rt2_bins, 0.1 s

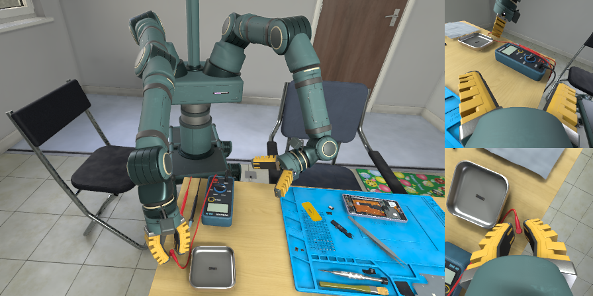R 817 -126 778, 36 14 -92, 37 -93 0, 18. L 654 129 813, 20 -93 -31, -98 -21 0, 87. Camera 1156 -97 1272, -81 17 -56, 18 98 4

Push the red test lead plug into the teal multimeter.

0 128 129 127 128 128 128 208 128 128 128 128 128 128 2
